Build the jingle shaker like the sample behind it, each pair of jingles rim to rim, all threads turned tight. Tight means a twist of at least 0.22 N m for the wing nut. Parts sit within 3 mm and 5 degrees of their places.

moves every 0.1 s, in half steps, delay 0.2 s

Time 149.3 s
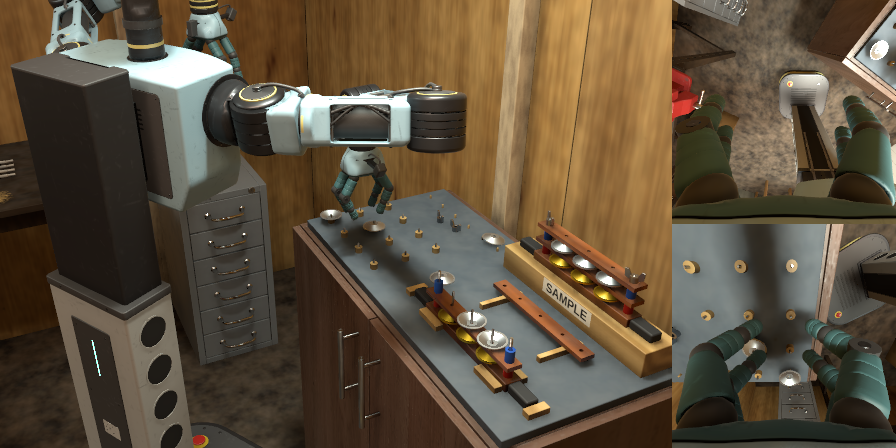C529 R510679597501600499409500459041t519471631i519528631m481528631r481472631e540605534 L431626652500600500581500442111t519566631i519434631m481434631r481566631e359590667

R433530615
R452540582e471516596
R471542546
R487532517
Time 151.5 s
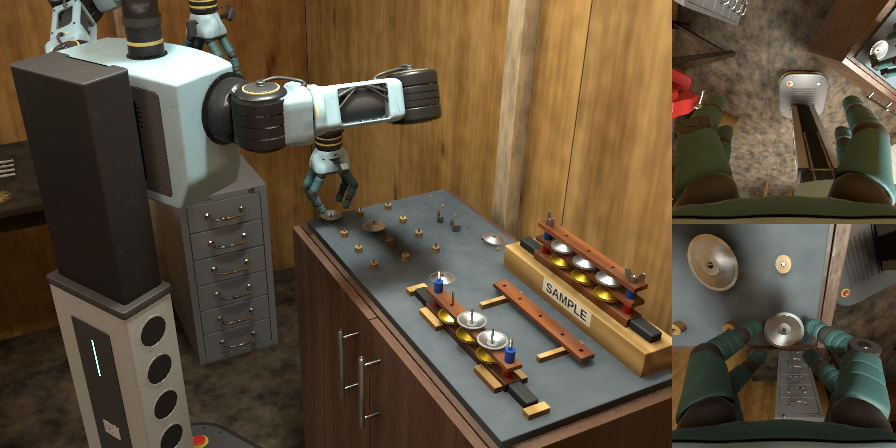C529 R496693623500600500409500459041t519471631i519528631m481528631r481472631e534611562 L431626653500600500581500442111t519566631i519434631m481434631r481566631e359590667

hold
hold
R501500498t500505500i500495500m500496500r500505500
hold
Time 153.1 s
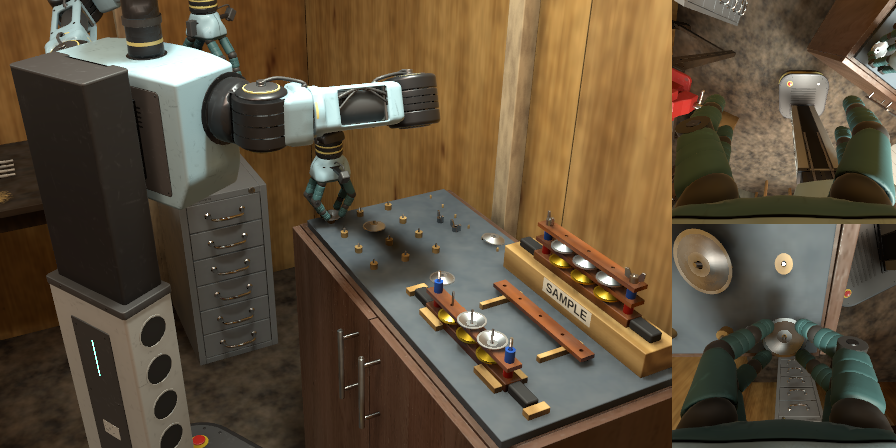C529 R496696622500600500409500459020t518482631i519518632m481520631r481479631e534612563 L431626653500600500581500442111t519566631i519434631m481434631r481566631e359590667

R498498499t500509497i500486495m500487496r500513496
R499484498
R501464498
R504428493t499506498i500491497m500492498r500507498
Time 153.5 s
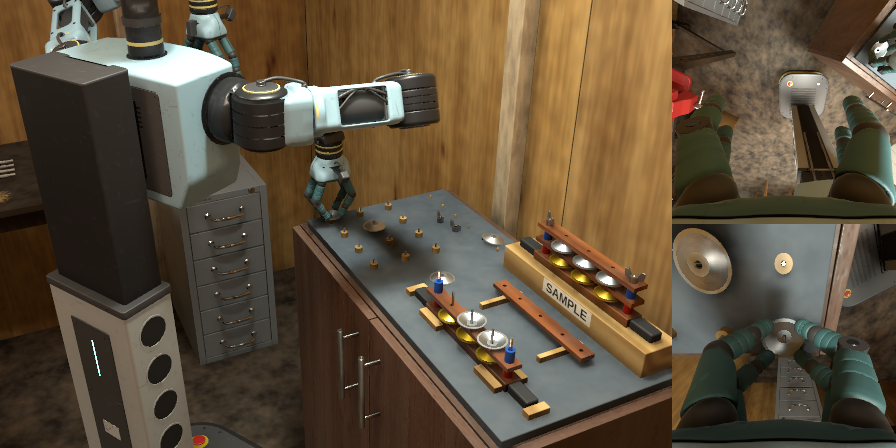C529 R496696623500600500409500459018t519483631i519518631m481518630r481482630e534613563 L431626653500600500581500442111t519566631i519434631m481434631r481566631e359590667

R508400484
R522396454m500491497r500508497
R539412421t499507498i500489496m500490497r500509497
R557444393t499508497i500488495m500488496r500511496
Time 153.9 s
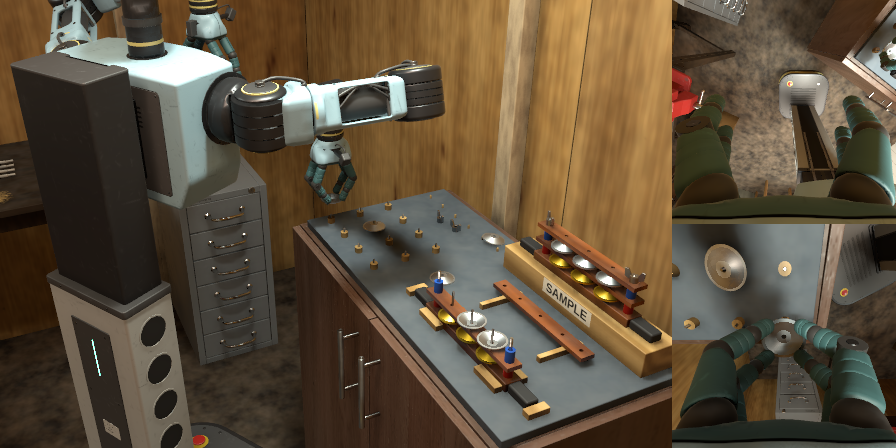C529 R497683621500600500409500459018t519483631i519517631m481518631r481481631e535608559 L431626653500600500581500442111t519566631i519434631m481434631r481566631e359590667

R565472378t499509497i500487495
R569490371
R569498369
R569498369
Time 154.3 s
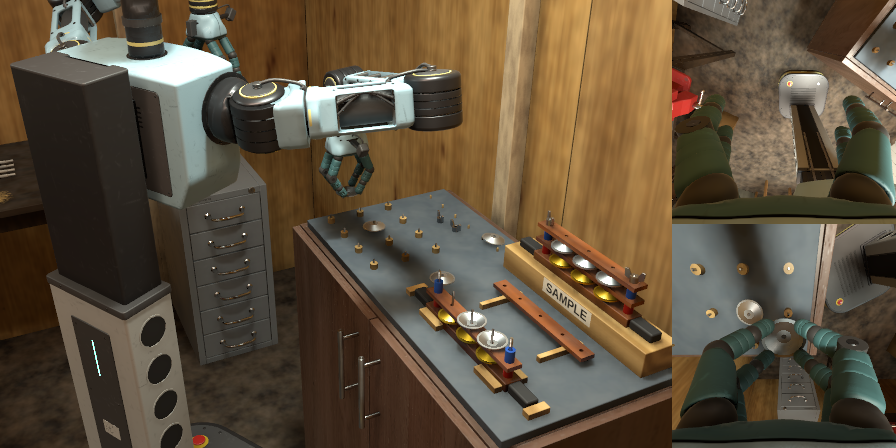C529 R508673600500600501409500459018t519483631i519518631m481518631r481481631e540604531 L431626652500600500581500442111t519566631i519434631m481434631r481566631e359590667

R567498369
R567498369
R567500369e414538354
R567500369e403542371
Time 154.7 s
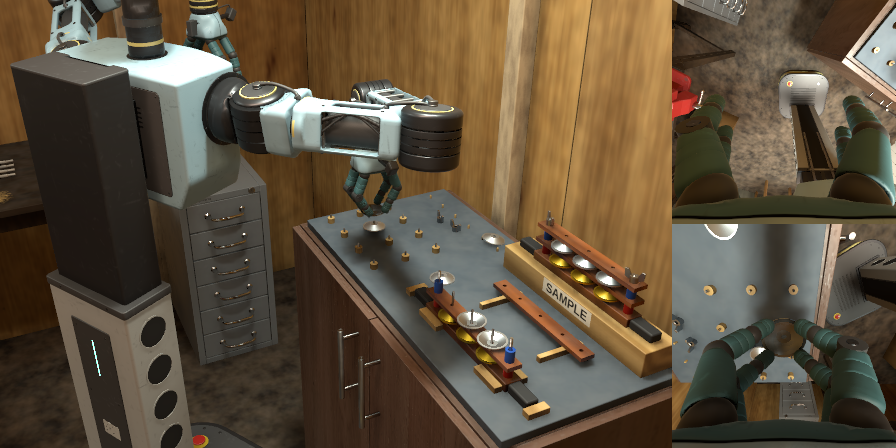C529 R521673577500600501409500459018t519483631i519517631m481518631r481481631e532609502 L431626652500600500581500442111t519566631i519434631m481434631r481566631e359590667

R567500371e396542386
R567498371e396530409
R567498369e398524426
R567498369e408514443
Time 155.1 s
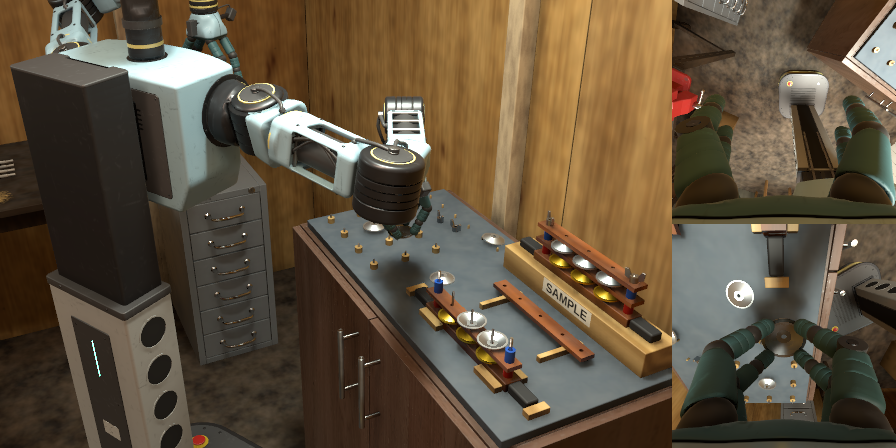C529 R533673555500600501409500459018t519483631i519517631m481518631r481481631e514616480 L431626652500600500581500442111t519566631i519434631m481434631r481566631e359590667

R567500369e419510456
R563504378e434506468
R555512392e452502479
R536524425e473502491
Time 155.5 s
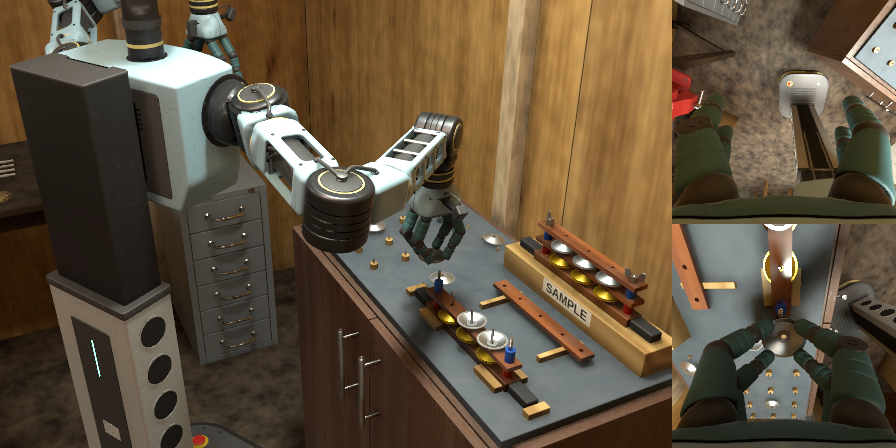C529 R544673535500600501409500459018t519483631i519517631m481518631r481481631e502618472 L431626652500600500581500442111t519566631i519434631m481434631r481566631e359590667

R519532458
R507526481
hold
Rt499507498i500489496m500490497r500509497
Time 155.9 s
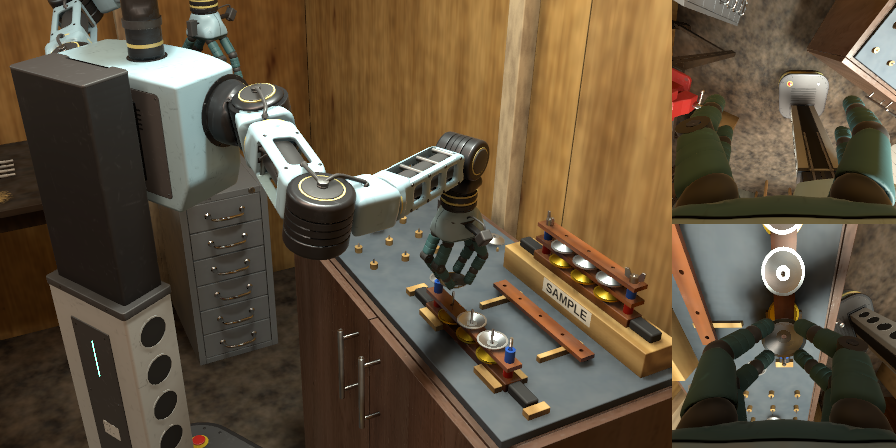C529 R550677523500600501409500459018t519483631i519517631m481518631r481481631e495618470 L431626652500600500581500442111t519566631i519434631m481434631r481566631e359590667

Rt499506498i500491497m500492497r500507498
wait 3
R496498501
hold
hold
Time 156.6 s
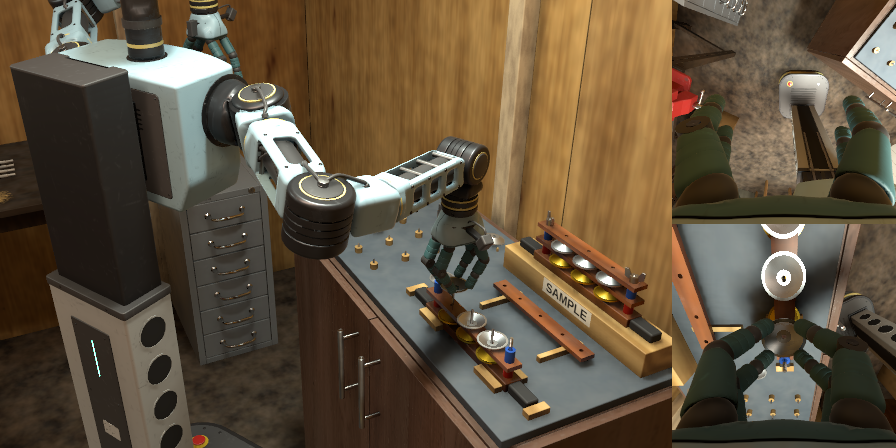C529 R551678522500600500409500459018t519483631i519517631m481518631r481481631e495618470 L431626652500600500581500442111t519566631i519434631m481434631r481566631e359590667

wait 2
R498502499
R499506498
R499508498
R498510499
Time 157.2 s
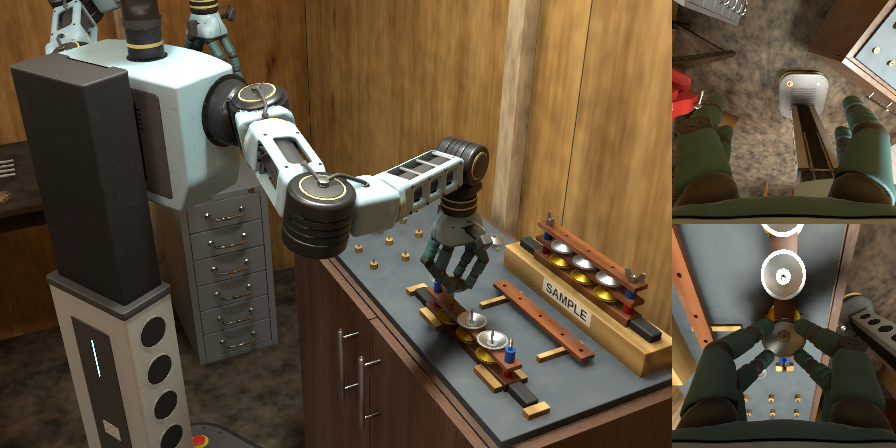C529 R550678522500600500409500459018t519483631i519517631m481518631r481481631e495618470 L431626652500600500581500442111t519566631i519434631m481434631r481566631e359590667

R498510499
R496508499
hold
R496502499
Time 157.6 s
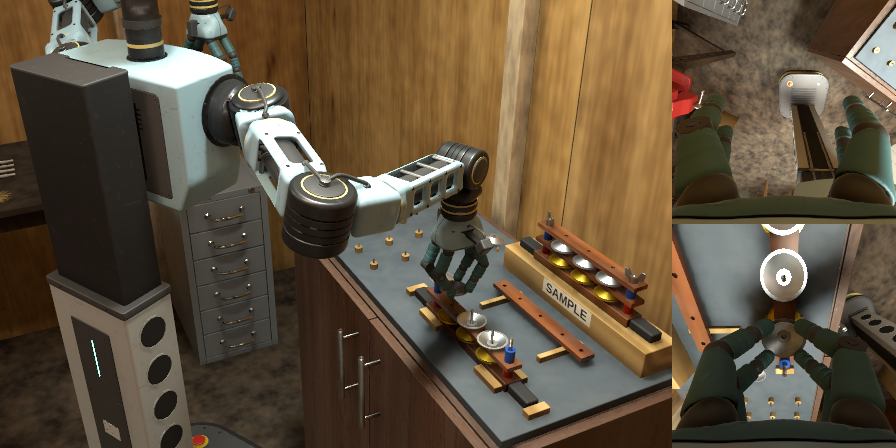C529 R550681522500600500409500459018t519483631i519517631m481518631r481481631e495618470 L431626652500600500581500442111t519566631i519434631m481434631r481566631e359590667

R498500499
hold
hold
R498512499
R498526499
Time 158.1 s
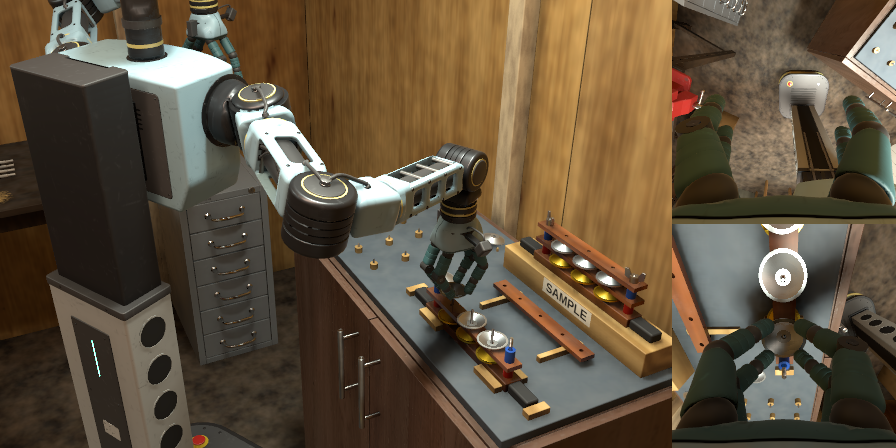C529 R550681522500600500409500459018t519483631i519517631m481518631r481481631e495618470 L431626652500600500581500442111t519566631i519434631m481434631r481566631e359590667

R499532498
R496526499e503506503
R496514499
hold
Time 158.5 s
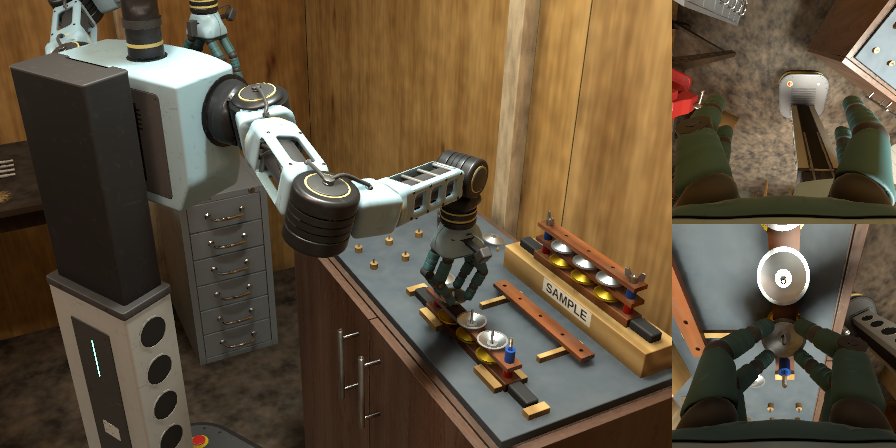C529 R550685522500600500409500459018t519483631i519517631m481518631r481481631e496618470 L431626652500600500581500442111t519566631i519434631m481434631r481566631e359590667

R498500499
hold
hold
Rt499505498i500493497m500493498r500506498
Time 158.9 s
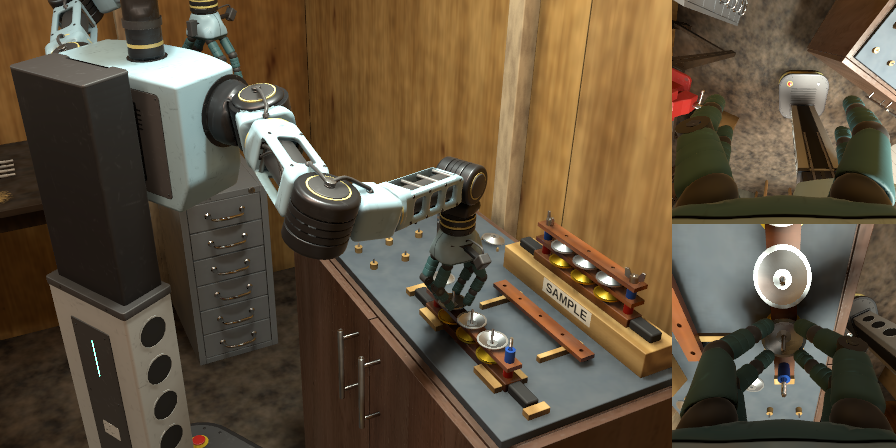C529 R550687522500600500409500459018t519483631i519517631m481518631r481481631e496619470 L431626652500600500581500442111t519566631i519434631m481434631r481566631e359590667

Rt499498499i500500499m500500499r500500499
Rt499492500i500507500m500507500r500493500
Rt499490501i500510501m500509501r500491501
Rt500491501i500510501m500509501r500491501
Ri500506500m500505500r500495500
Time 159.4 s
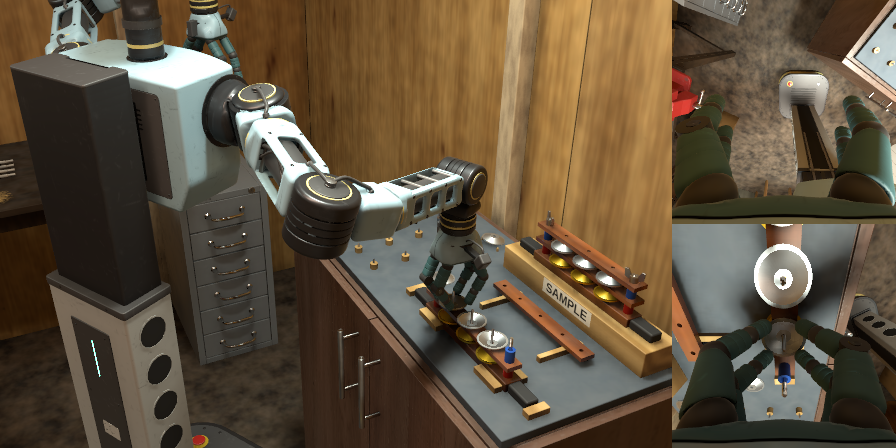C529 R550687522500600500409500459025t519479631i519520631m481521630r481479630e496619470 L431626652500600500581500442111t519566631i519434631m481434631r481566631e359590667

Rt500498500m500502500r500498500
hold
R498488499
R498472499
R497448510
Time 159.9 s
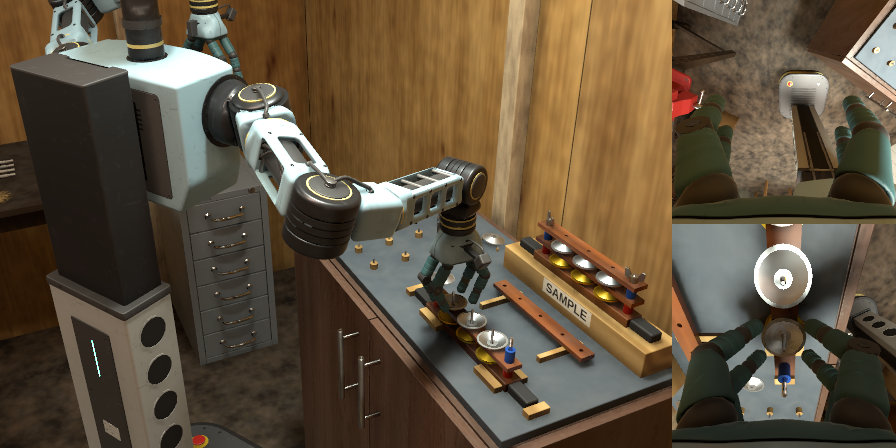C529 R550687522500600500409500459040t518472631i519528631m481527631r481472631e496619470 L431626652500600500581500442111t519566631i519434631m481434631r481566631e359590667

R496426530e515500506
R497432565e548500523
R499464605e584494543
R502500633e607486559
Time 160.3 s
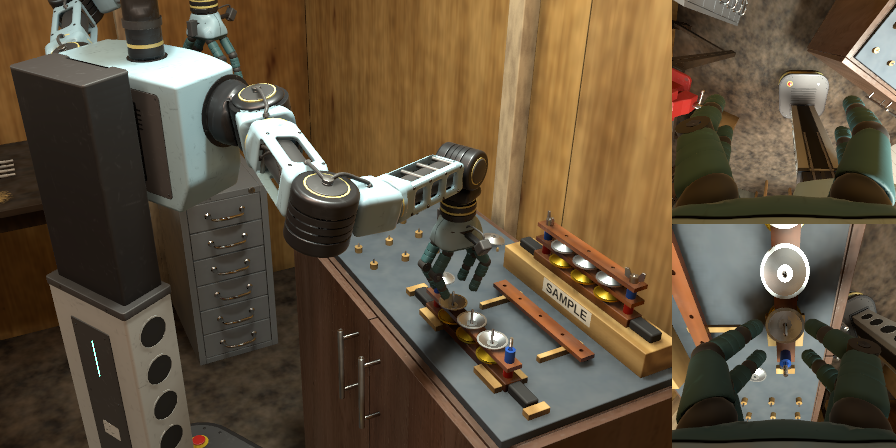C529 R550679524500600500409500459040t518472631i519528631m481527631r481472631e496618470 L431626652500600500581500442111t519566631i519434631m481434631r481566631e359590667

R501520645
R499540638
R498566617
R497578582
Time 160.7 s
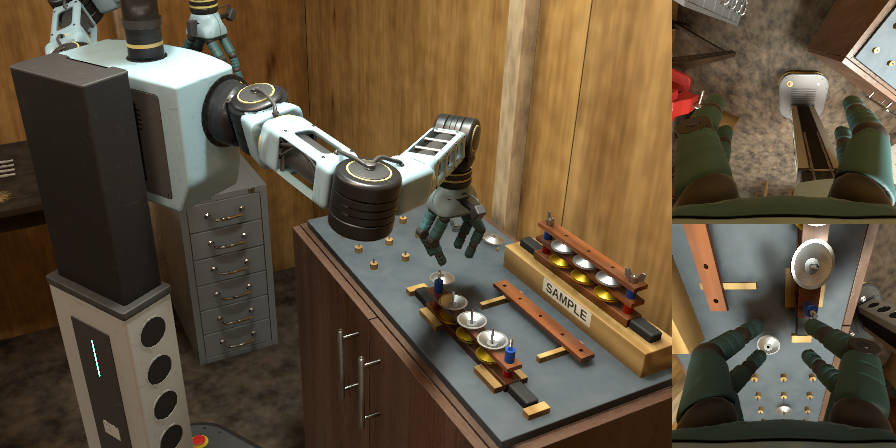C529 R551677549500600499409500459040t518472631i519528631m481527631r481472631e518614483 L432626652500600500581500442111t519566631i519434631m481434631r481566631e359590667

R497572545
R496550515
R497526503
hold
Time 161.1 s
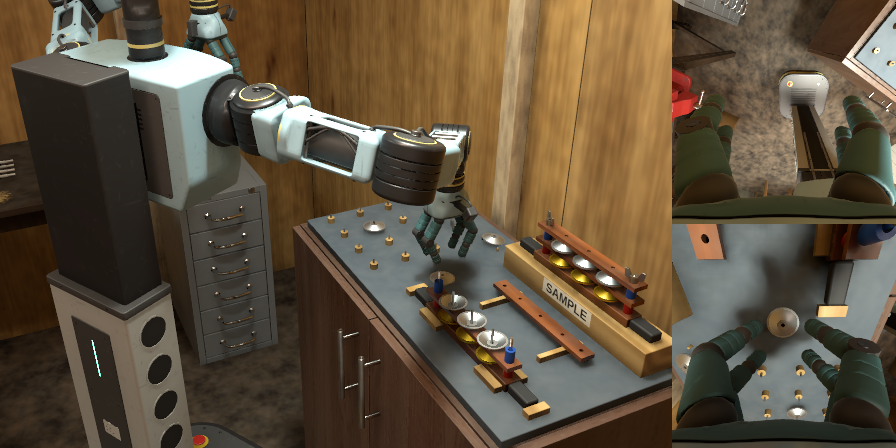C529 R551688562500600499409499459040t518472631i519528631m481527631r481472631e527612493 L431626653500600500581500442111t519566631i519434631m481434631r481566631e359590667

hold
hold
R498510499t500501500
R499522498t500504499i500495499m500494499r500506499
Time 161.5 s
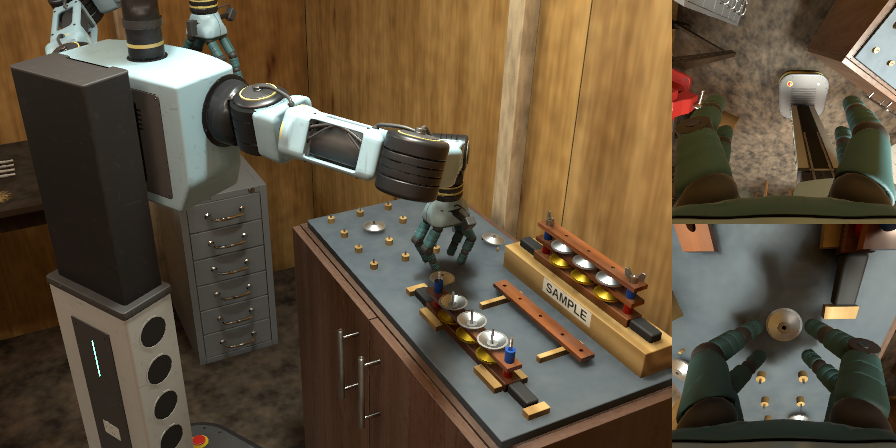C529 R551692563500600500409500459040t518472631i519528631m481527631r481472631e528612494 L431626652500600500581500442111t519566631i519434631m481434631r481566631e359590667

R497536497t500502500i500498500m500498500r500502500
R496542499t500503499i500495499m500495499r500505499
R498534499t500500501i500500501m500501500r500499500
R498522499
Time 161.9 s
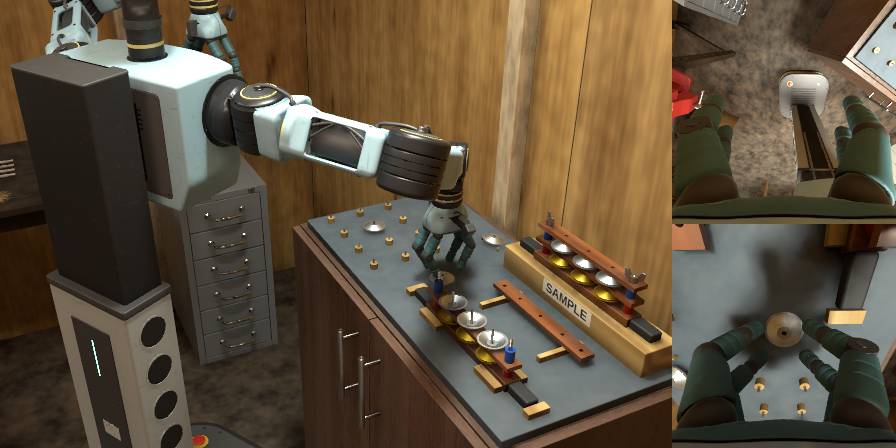C529 R551696562500600500409500459035t518475631i519525631m481525631r481475631e528612495 L431626652500600500581500442111t519566631i519434631m481434631r481566631e359590667

R498510499
hold
hold
Rt500500499
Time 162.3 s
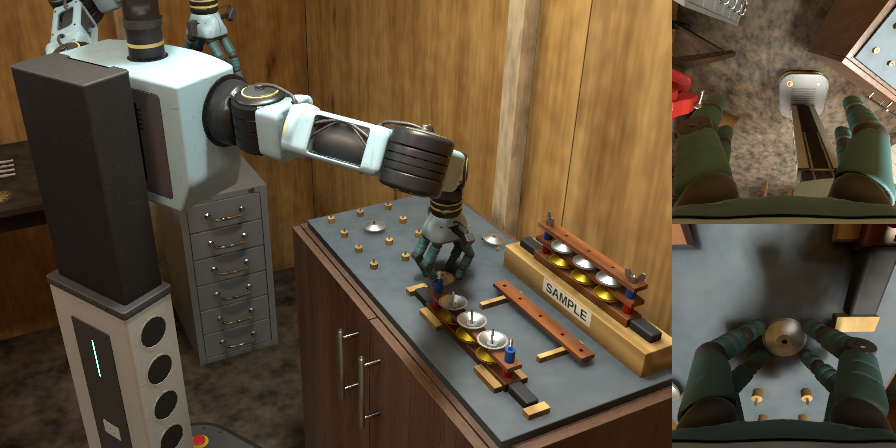C529 R551700563500600500409500459035t518475632i519526631m481525631r481474630e530612497 L431626652500600500581500442111t519566631i519434631m481434631r481566631e359590667

hold
Rt500506500i500494500m500496501r500504501
Rt500505500
Rt500505500m500496500r500504500
Rt500505500i500494500m500495500r500505500
Rt500505500i500493500m500494500r500505500
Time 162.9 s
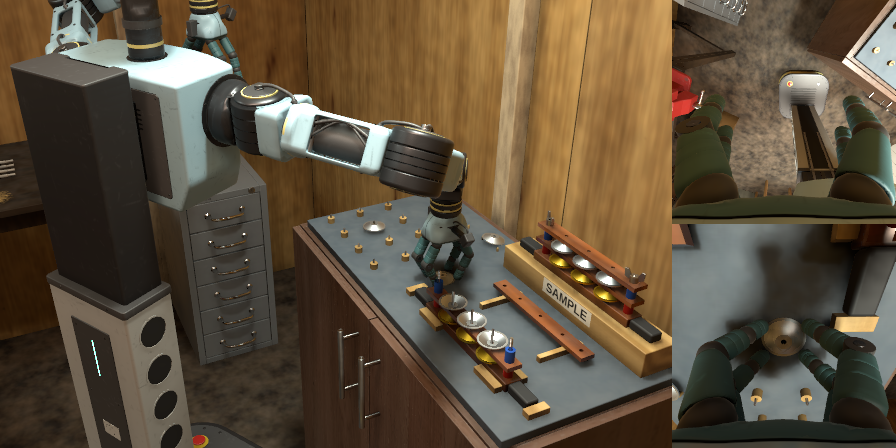C529 R551700563500600500409500459029t518478631i519524632m481523631r481476631e530612497 L431626652500600500581500442111t519566631i519434631m481434631r481566631e359590667

Rt500505500i500493499r500505500
Rt500500499i500492499m500500499r500505500
Rt500503499i500495498m500495498r500503499
Rt500506498i500490497m500491497r500507497
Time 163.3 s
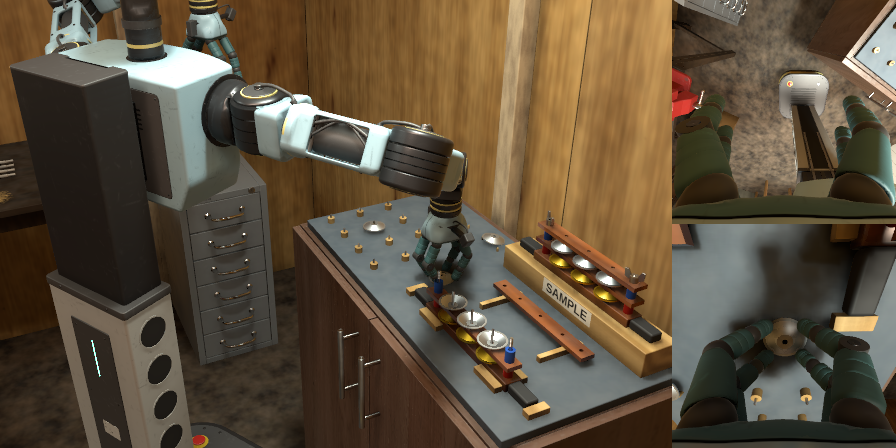C529 R551700563500600500409500459022t519482632i519520632m481521632r481481631e530612497 L431626652500600500581500442111t519566631i519434631m481434631r481566631e359590667

hold
R498498499i500491497
R498484499
R499462498t500505499i500492498m500492498r500507498
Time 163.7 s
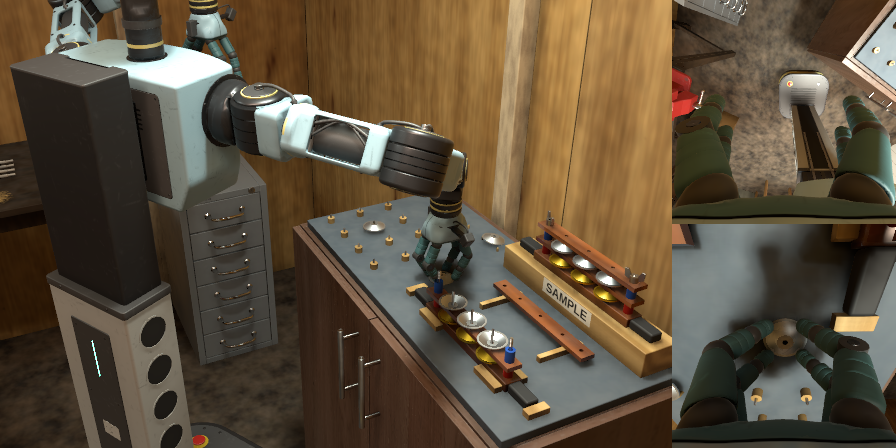C529 R551700563500600500409500459021t519483631i519520632m481521631r481481631e530612497 L431626652500600500581500442111t519566631i519434631m481434631r481566631e359590667

R500424492t500504499i500493498r500506498
R501394480
R506392446t500504499r500507498
R514410408i500493498m500491498r500508498e430520426
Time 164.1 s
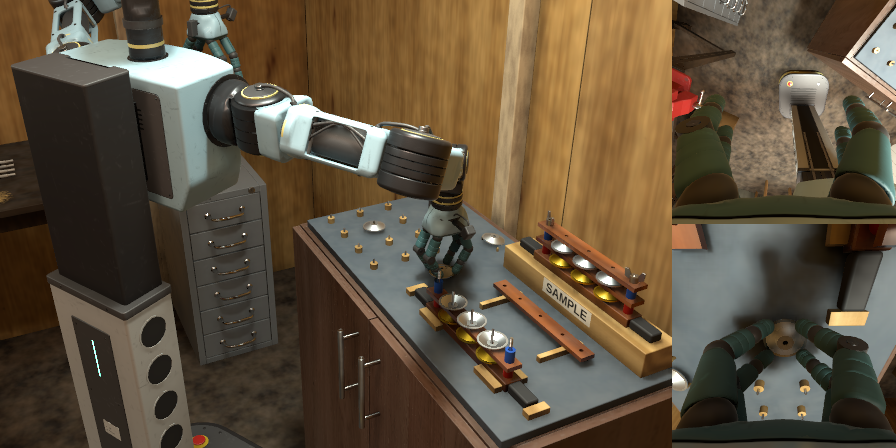C529 R551694562500600500409500459019t519483631i519518632m481521632r481480631e528612494 L432626652500600500581500442111t519566631i519434631m481434631r481566631e359590667

R518444377m500490497
R522472359i500493497
R522490353
R523494351e418512452
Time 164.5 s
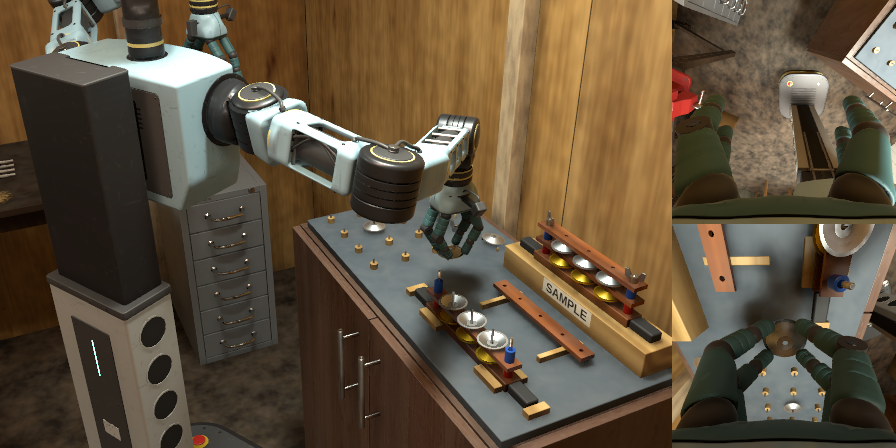C529 R554678549501600501409501459019t519483631i519518631m481521632r481480631e516614482 L431626652500600500581500442111t519566631i519434631m481434631r481566631e359590667

R523496349e420508458
R523496349e431508470
R522496353t500503499i500497500m500496499r500504499e442502477
R519498364t500503501i500500502m500500502r500501501e457500484
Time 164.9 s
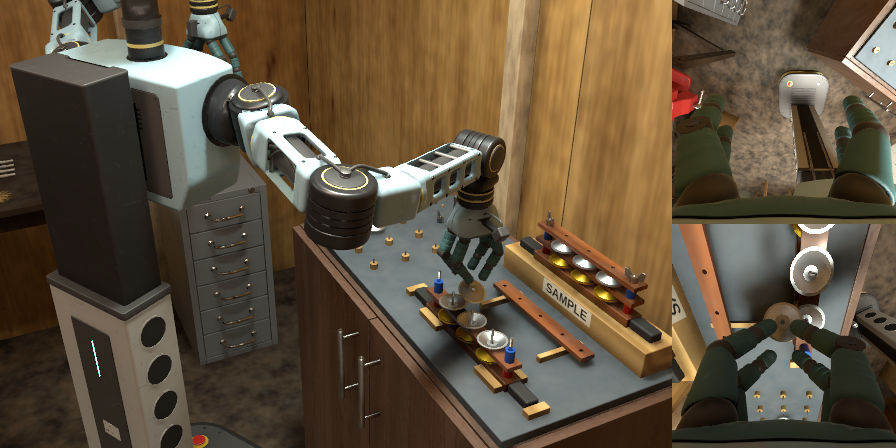C529 R558677523500600501409500459010t519486630i519513629m481514630r481486630e501617472 L431626652500600500581500442111t519566631i519434631m481434631r481566631e359590667

R512498408m500500502r500501502
Rt500503501i500499502m500499502r500501502
Rt500505500i500497501m500497501r500503501
R499500498t500505500i500496500m500496500r500505500
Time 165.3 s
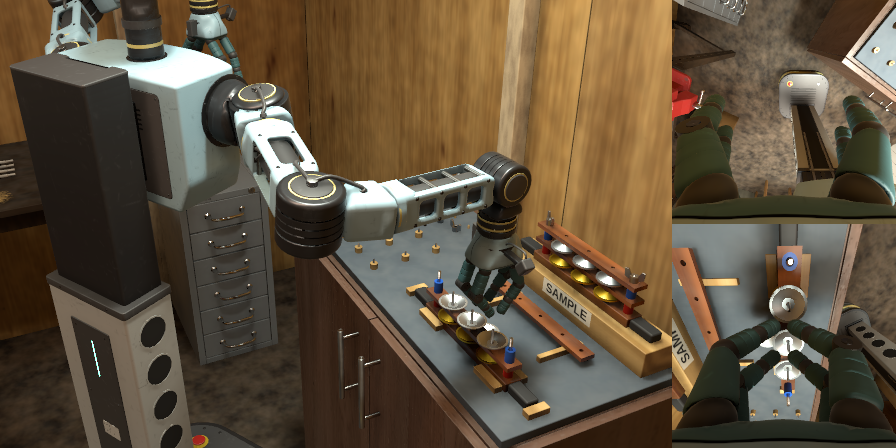C529 R562676500500600501409500459006t519489631i519512630m481512630r481488630e492617468 L431626652500600500581500442111t519566631i519434631m481434631r481566631e359590667

Rt500505500i500495500m500495500r500505500
R498498499t500499500i500501500m500501500r500501500
R493492511t500483500i500514500m500514500r500485500
R487488526t500478500i500519500m500520500r500479500
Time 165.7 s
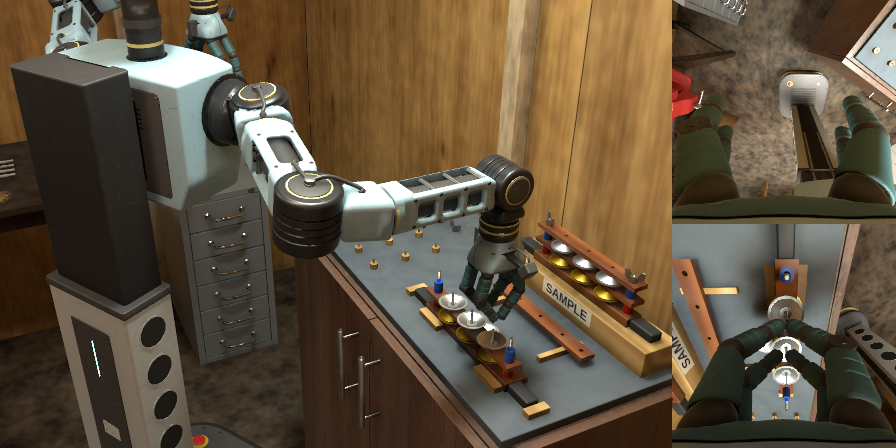C529 R562676498500600500409500459000t519494631i519509631m481508631r481492631e492617468 L431626652500600500581500442111t519566631i519434631m481434631r481566631e359590667

R475490557i500517500
R464496592e517504506
R452504620e527504509
R449508633e540504515
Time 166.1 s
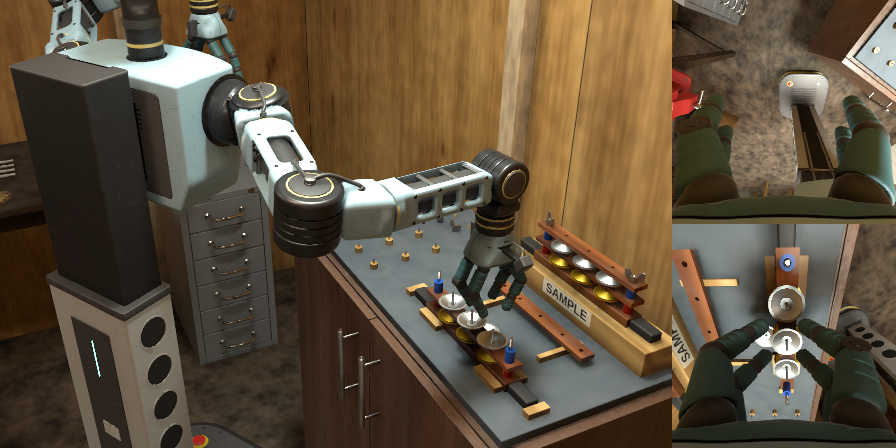C529 R560675503500600500409500459032t519475632i519524631m481524631r481476632e492616468 L431626652500600500581500442111t519566631i519434631m481434631r481566631e359590667

R445508639e554502522
R445508641
R445510641
R445510641
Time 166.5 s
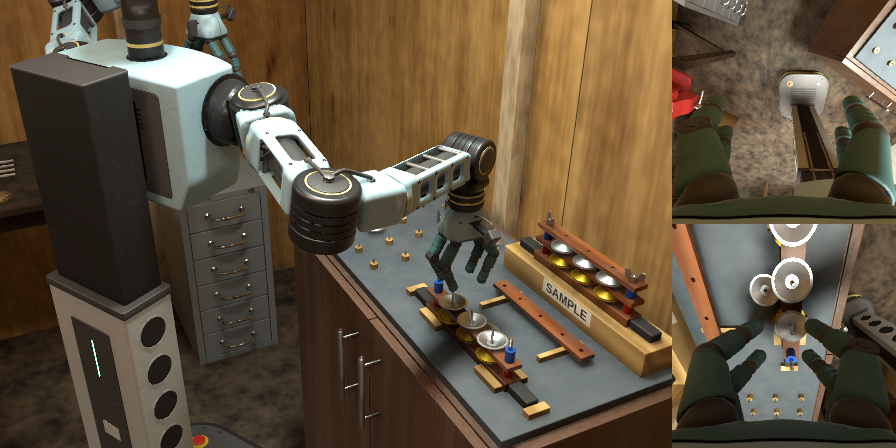C529 R552676525501600499409500459040t519472631i519528631m481528631r481472631e498617471 L431626652500600500581500442111t519566631i519434631m481434631r481566631e359590667

R445510641
R445508641
R443510640
R445508641
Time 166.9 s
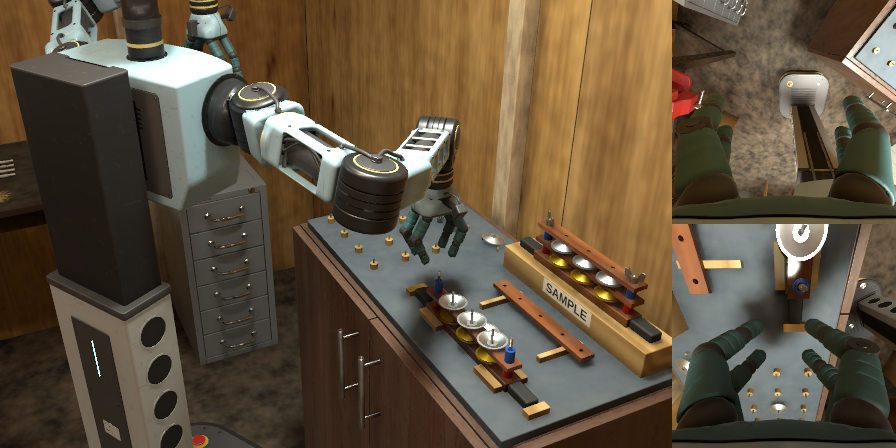C529 R542679553501600499409500459040t519472631i519528631m481528631r481472631e519613484 L431626652500600500581500442111t519566631i519434631m481434631r481566631e359590667

R445510641
R445510641e571470649 Le500500500
R442510642
R445508641
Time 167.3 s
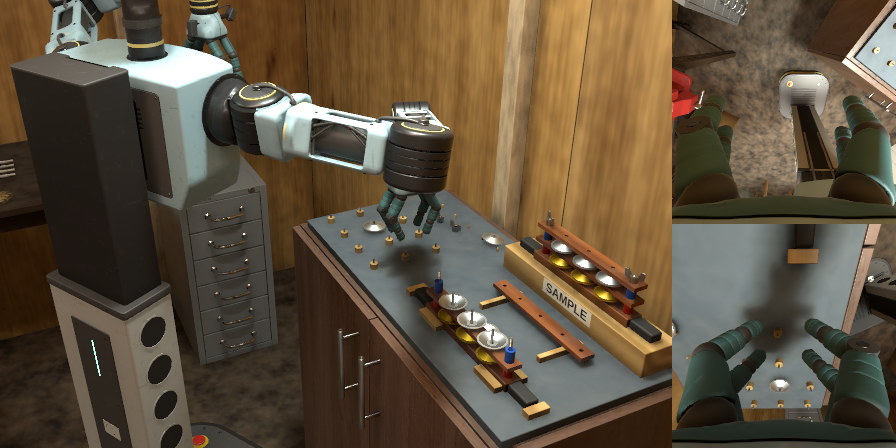C529 R533681578500600499409500459040t519472631i519528631m481528631r481472631e535609508 L431626652500600500581500442111t519566631i519434631m481434631r481566631e359590667

R446516635
R450528628
R460540597
R474544559
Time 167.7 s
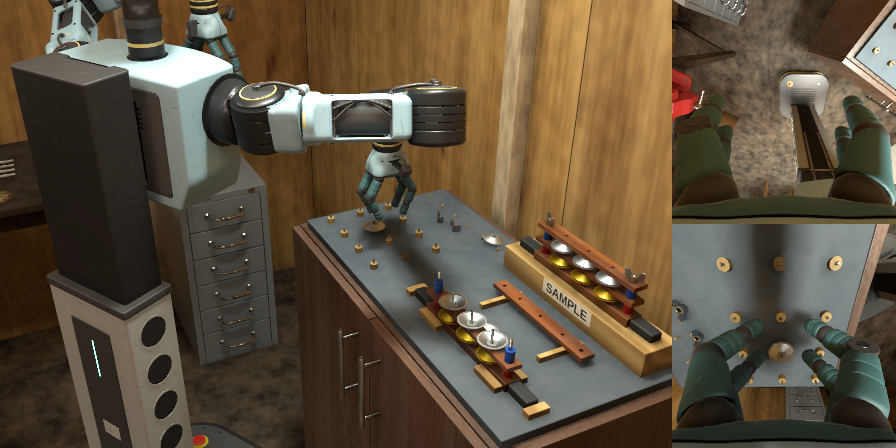C529 R523683603500600498409500459040t519472631i519528631m481528631r481472631e540606536 L431626653500600500581500442111t519566631i519434631m481434631r481566631e359590667

R489534528
R496518509
hold
hold
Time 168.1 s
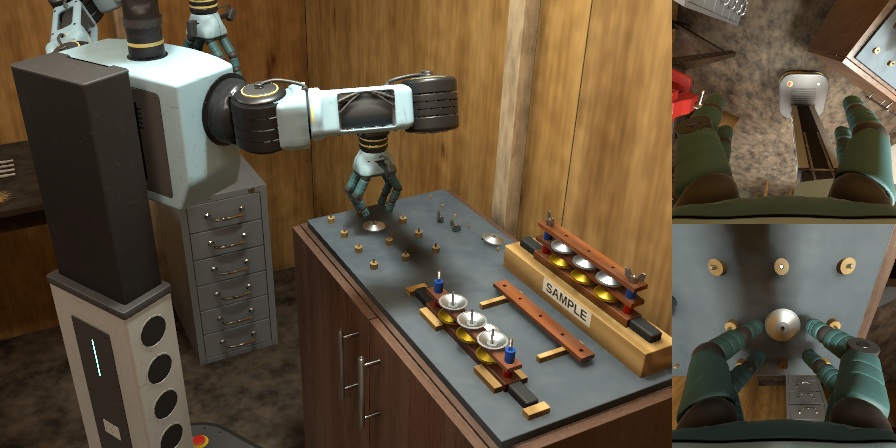C529 R519690613500600499409500459040t519472631i519528631m481528631r481472631e539608545 L431626653500600500581500442111t519566631i519434631m481434631r481566631e359590667

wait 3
R501498498
hold
R501500498
R501500498
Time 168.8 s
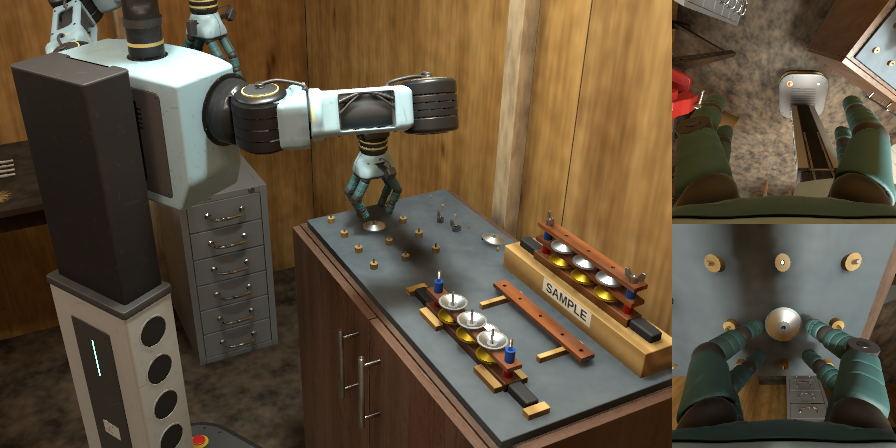C529 R520691614500600500409500459040t519472631i519528631m481528631r481472631e539608545 L431626653500600500581500442111t519566631i519434631m481434631r481566631e359590667

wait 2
R499516498
R499534498
R499546498e498510514
R499544498e496514514
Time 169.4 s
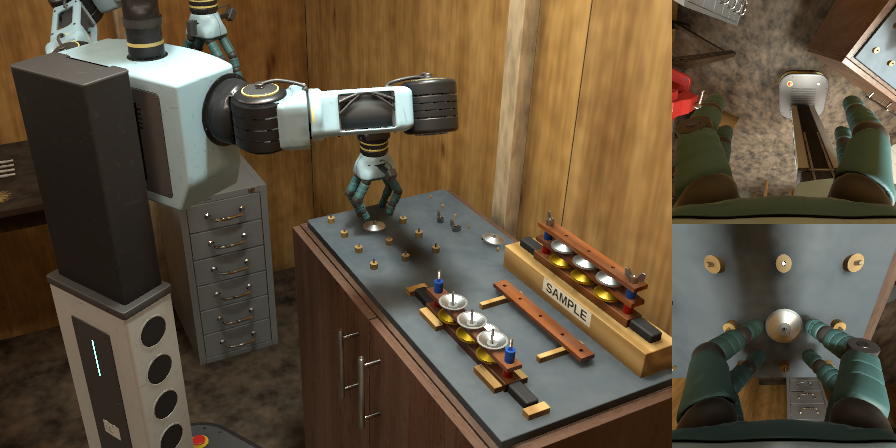C529 R520692614500600500409500459040t519472631i519528631m481528631r481472631e539609545 L431626652500600500581500442111t519566631i519434631m481434631r481566631e359590667

R499528498e497510510
R499512498
hold
hold
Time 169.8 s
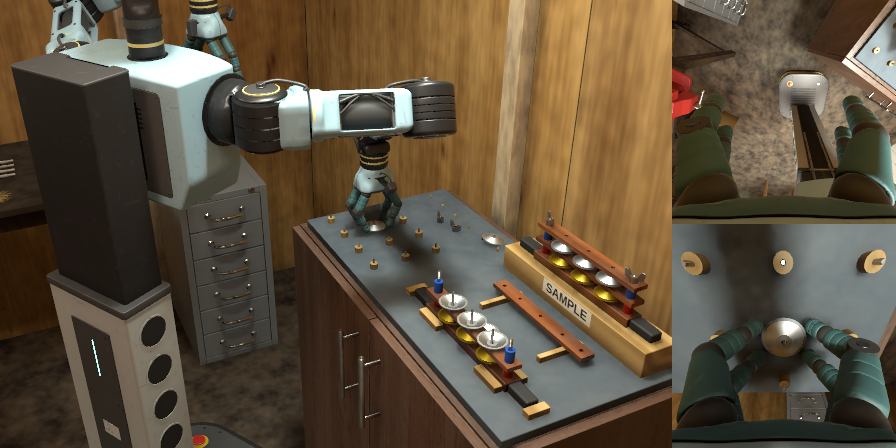C529 R520699614500600500409500459040t519472631i519528631m481528631r481472631e539611547 L431626653500600500581500442111t519566631i519434631m481434631r481566631e359590667

hold
Rt500506500i500494500m500495500r500506500
hold
Rt500506500m500495500
Rt500506500i500494500m500495500r500506500
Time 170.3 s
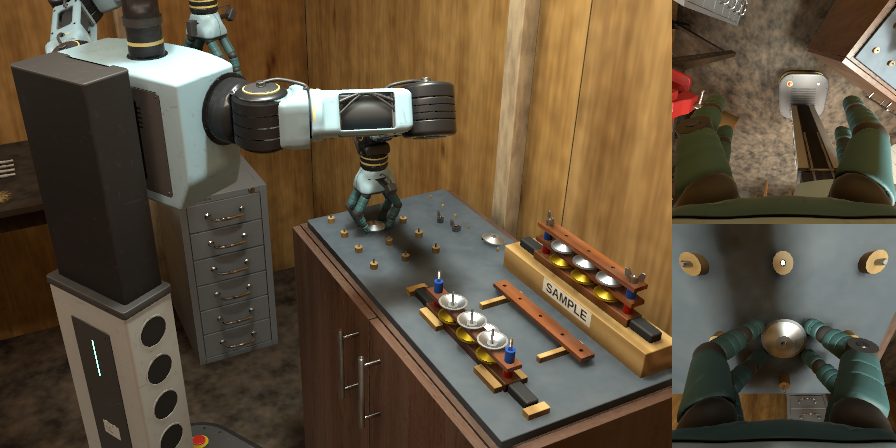C529 R520699613500600500409500459032t519476631i519525631m481525631r481475631e539611547 L431626653500600500581500442111t519566631i519434631m481434631r481566631e359590667

Rt500501500i500494500m500495500r500506500
Rt500502499i500498499m500498499r500502499
Rt500506498i500492498m500493498r500508498
Rt500509497i500489496m500489497r500511496
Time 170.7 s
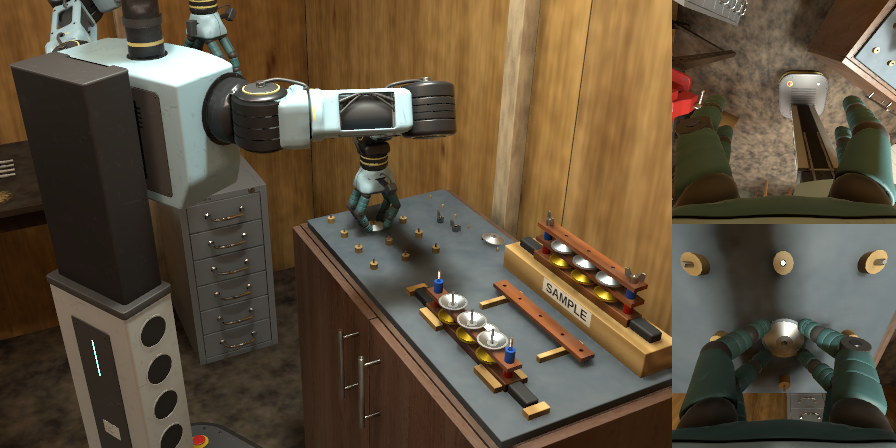C529 R520699613500600500409500459025t519479632i519521632m481521631r481479632e539611547 L431626652500600500581500442111t519566631i519434631m481434631r481566631e359590667

R499492498t500509498i500488496m500489497r500512496
R499476498t500508498i500489496m500489497r500511496
R499444498m500489496r500512496
R501408496
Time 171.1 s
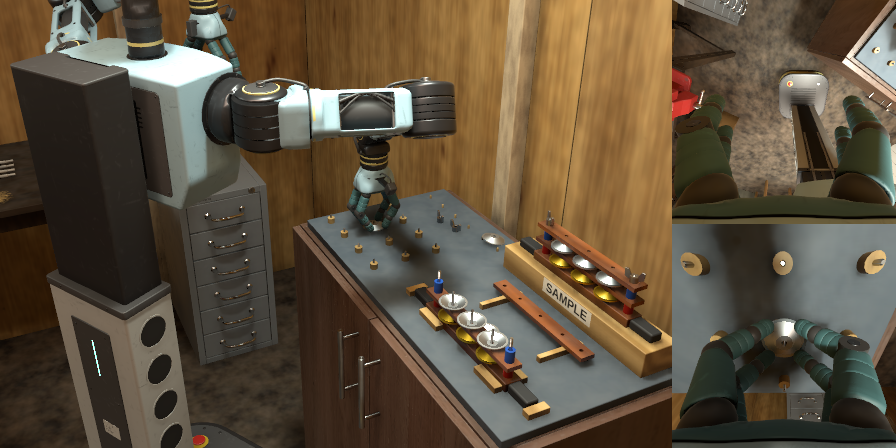C529 R520698613500600500409500459018t519483630i519518630m481518630r481482630e539611547 L431626653500600500581500442111t519566631i519434631m481434631r481566631e359590667

R508388477
R518388447
R529412413
R541446385
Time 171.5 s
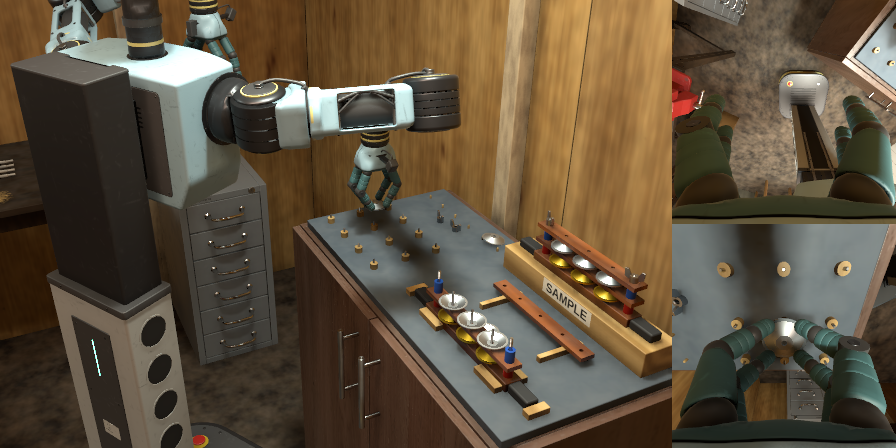C529 R520683611500600500409501459018t519483631i519518630m481518630r481482630e540606542 L431626653500600500581500442111t519566631i519434631m481434631r481566631e359590667

R547476368
R549494360
R549500360
R549500360
